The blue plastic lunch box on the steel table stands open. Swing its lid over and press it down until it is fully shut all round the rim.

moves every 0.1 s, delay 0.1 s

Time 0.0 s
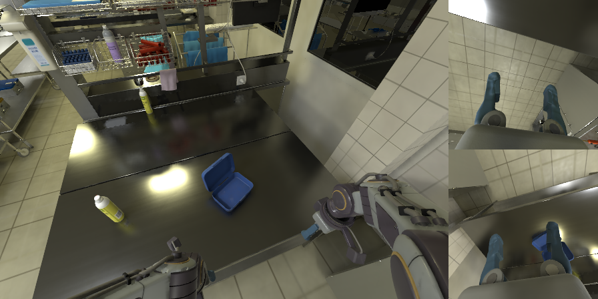C548 R564632292500600500406500465072e541538250 L481649264500600500594500535072e445555235

hold
B500499503
B501498511
B502495522
B503493533
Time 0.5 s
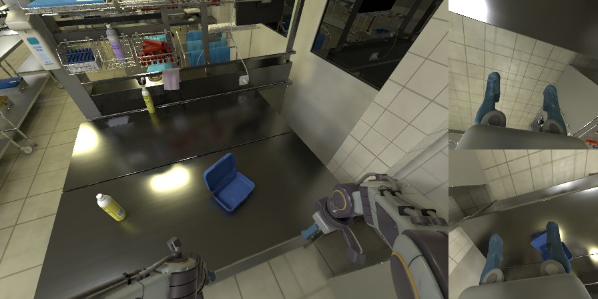C548 R563631295500600500406500465072e541537253 L480648266500600500594500535072e445554238

B504490543
B505488551
B505487559
B506486566
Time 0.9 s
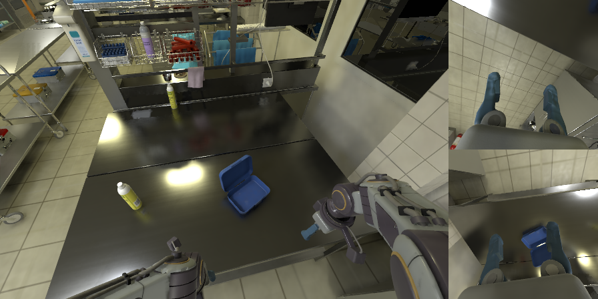C548 R563631297500600500407500463072e542537253 L480647267500600500593500537072e446554238

B507485571
B507484575
B507483577
B507483578
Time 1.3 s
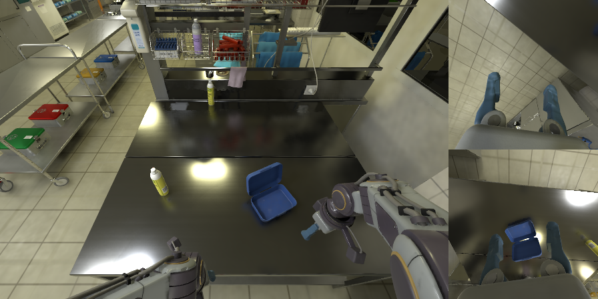C547 R560632294500600500407500462072e539538250 L478649264500600500593500537072e443555235

B507483577
B507484574
B507485570
B506486564
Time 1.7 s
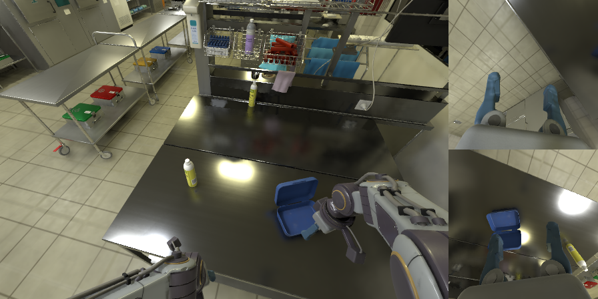C549 R562633294500600500407500462072e541539250 L479649263500600500593500538072e445556234

B505487557
B505489549
B504491541
B503493531
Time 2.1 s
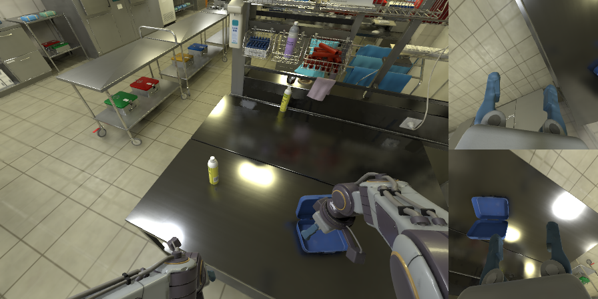C548 R564632295500600500407500464072e542538252 L481648266500600500593500536072e446555237

B501496520
B500498508
hold
hold
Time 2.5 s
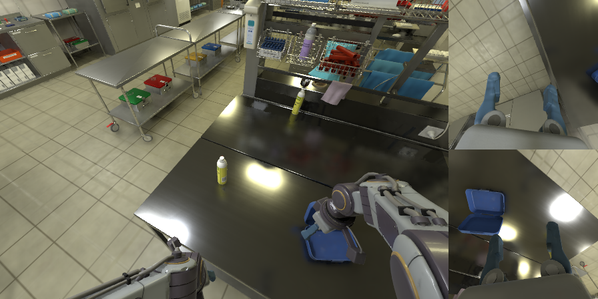C548 R568630291500600500407500464072e545536249 L485647262500600500593500536072e450553232

hold
hold
hold
R507505506501496499480
R515511512502491499500
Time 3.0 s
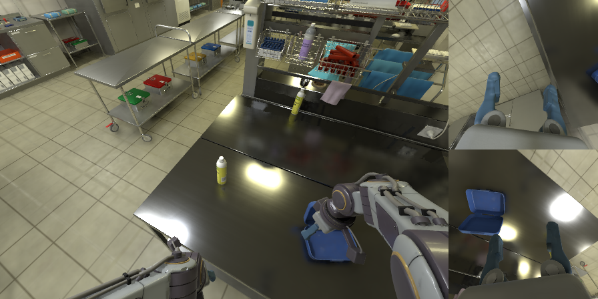C548 R568630291500600500407500464072e545536249 L485647262500600500593500536072e450553232

R525518520503485498500
R532522525504481497500
R537525529504478497500
R539527530505477496500
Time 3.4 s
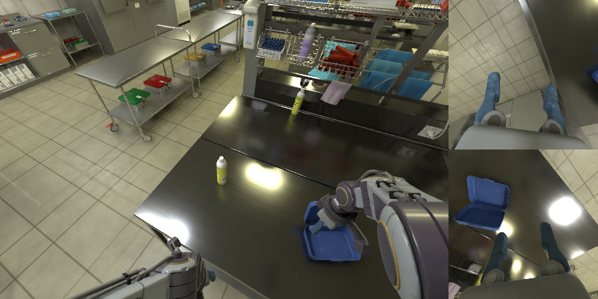C548 R576636297501600503414503450052e549539256 L485647262500600500593500536072e450553232

R540528531505476496500
R539528531505476496500
R539528531505476496500
R539528531505477496500
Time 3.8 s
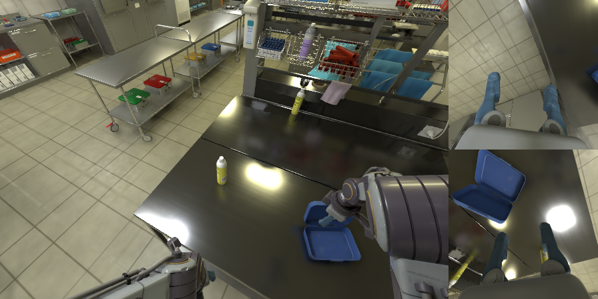C548 R588645307503600508430508429052e556547268 L485647262500600500593500536072e449553232

R539529531506477496500
R539529530506477497500
R538529530506476497500
R538529530506476497500
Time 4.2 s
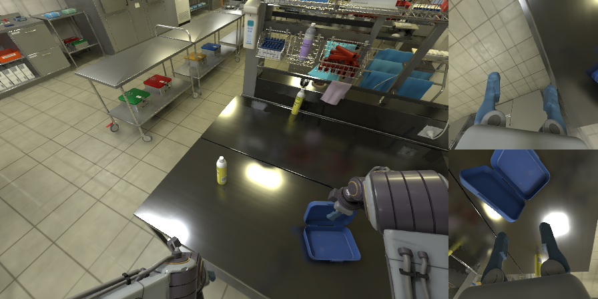C548 R600654317504599514451514414052e565558276 L485647262500600500593500536072e449553232

R537530530506476496500
R537531530505477496500
R536532529505477496500
R535532528505477497500
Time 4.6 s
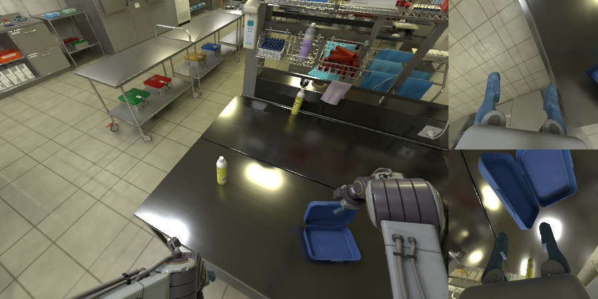C548 R611664327502598520475520405052e576570282 L485647262500600500593500536072e449553232

R531528524505480497500
R525522519505484497500
R516513512504490498500
hold
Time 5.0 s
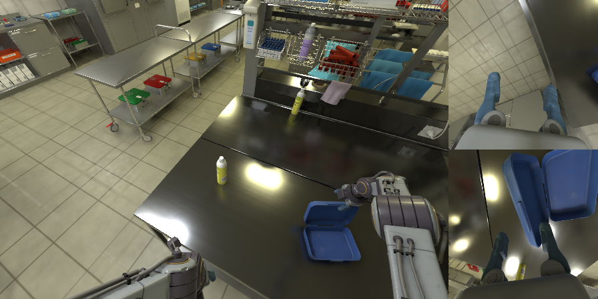C548 R621673334501597524496524403052e588586282 L485647262500600500593500536072e449553232

hold
R501501501
hold
hold
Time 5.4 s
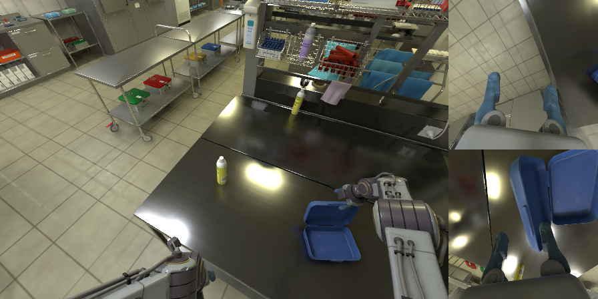C548 R622674335500597526499526403052e590589281 L485647262500600500593500536072e450553232

hold
R499510501
R499520502
R499531503
R499535504
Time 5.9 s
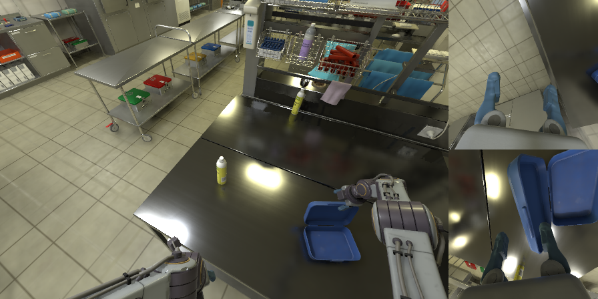C548 R622676336500597526499526403052e591591281 L485647262500600500593500536072e450553232

R500534504
R500529501
R500518495
R500508487
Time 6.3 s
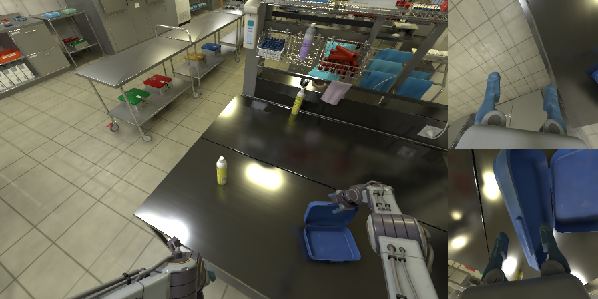C548 R621687337500597525499525403052e594602279 L485647262500600500593500536072e450553232

R500500479501500500500
R500496472503500500500
R500495465506500500500
R500497460509500500500
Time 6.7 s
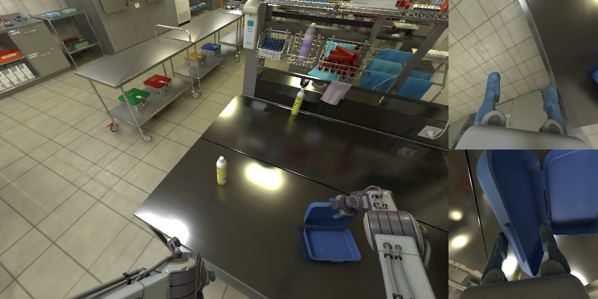C548 R621688332500596527499527404052e591598281 L485647262500600500593500536072e450553232

R500502457512500499500
R499506457514500499500
R499510457515500499500
R499515458515500500500
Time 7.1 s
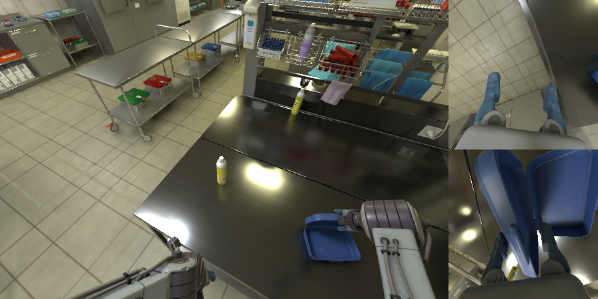C548 R621688319500592539499539408052e587592282 L485647262500600500593500536072e450553232

R499520461515500500500
R499523465514500500500
R500525469514501500500
R500526473513501500500
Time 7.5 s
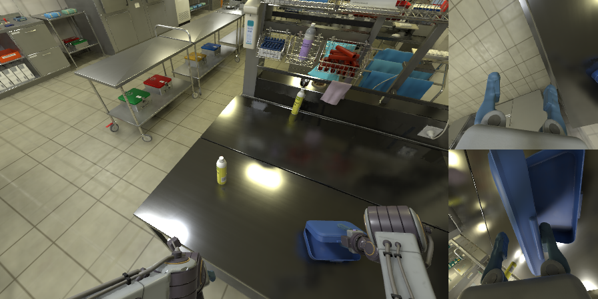C548 R621694306500584554500554416052e591597281 L485647262500600500593500536072e450553232

R501525478512501500500
R501523482510500500500
R501520483
R500518482
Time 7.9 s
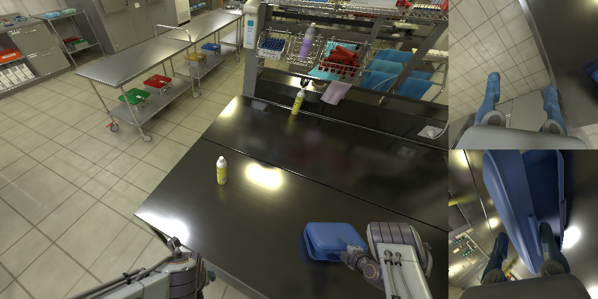C548 R621702299501576565499565424052e597609276 L485647262500600500593500536072e450553232

R500519481
R499520482
R500518487
R500515492
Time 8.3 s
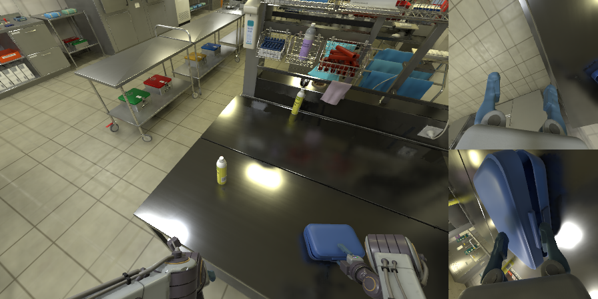C548 R621709293500574567499567426052e598616272 L485647262500600500593500536072e450553232

R500512496
R500509498
R500507499
R500505500
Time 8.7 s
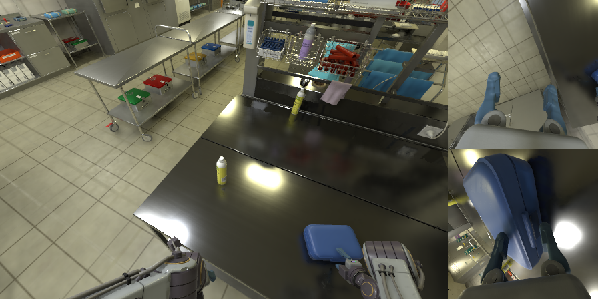C548 R621713291500574567499567426052e598620270 L485647262500600500593500536072e450553232

hold
hold
hold
R500494499499500500518
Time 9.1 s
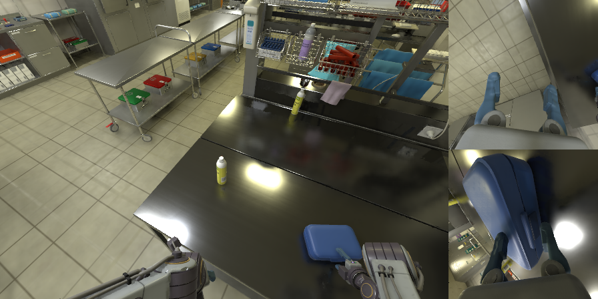C548 R621713291500573568499568427053e598621269 L485647262500600500593500536072e450553233

R500482499498500500500
R499464497494500500500
R499448497489500500500
R500438497484500500500
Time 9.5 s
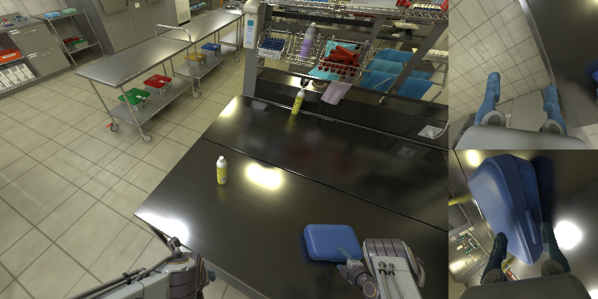C548 R621709290501575566499566425059e598617272 L485647262500600500593500536072e450553233

R500432496481500501500
R501433497481500501500
R502439498482501500500
R502457499487501500500
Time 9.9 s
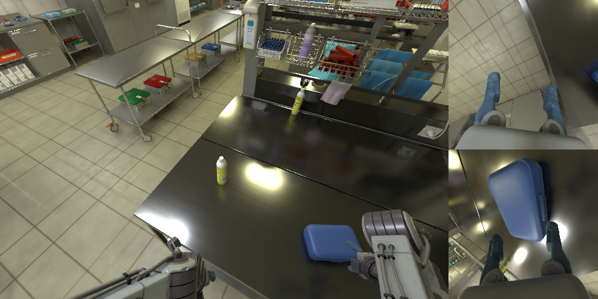C548 R620689289500586551500551414071e590598281 L485647262500600500593500536072e450553232

hold
hold
hold
hold
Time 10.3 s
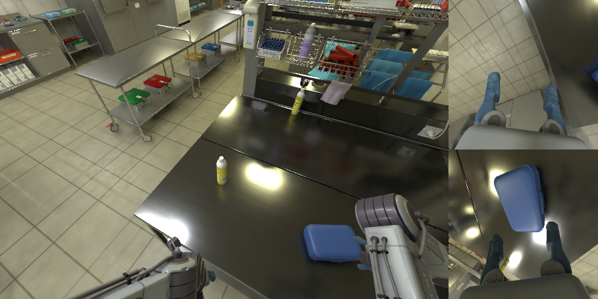C548 R621678289501591541499541409071e584589283 L485647262500600500593500536072e450553232

hold
hold
hold
hold
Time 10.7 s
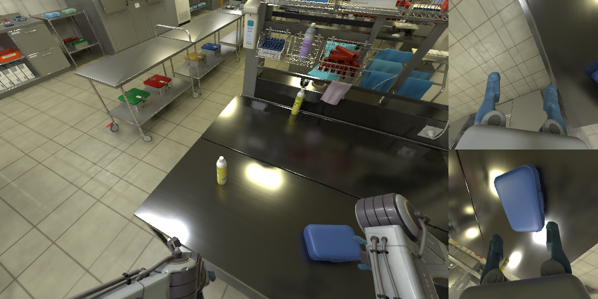C548 R621678289500591540499540409071e584589283 L485647262500600500593500536072e450553232

hold
hold
hold
hold
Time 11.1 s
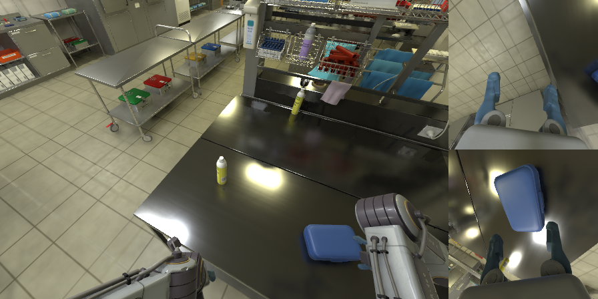C548 R621678289500591541499541409071e584589283 L485647262500600500593500536072e450553232

hold
hold
hold
hold
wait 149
done
